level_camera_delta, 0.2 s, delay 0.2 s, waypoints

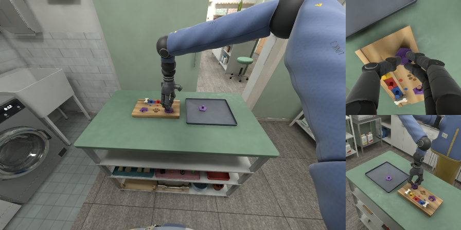R -27 482 633, -1 100 -2, -50 -3 -86, 7, tips 0 -15 177, 15 15 178, -15 13 178. Base. Camera 557, 0 67 74, 100 0 0

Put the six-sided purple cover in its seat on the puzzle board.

R499513501500500500493t500508497i500492497m500495498 B500500500
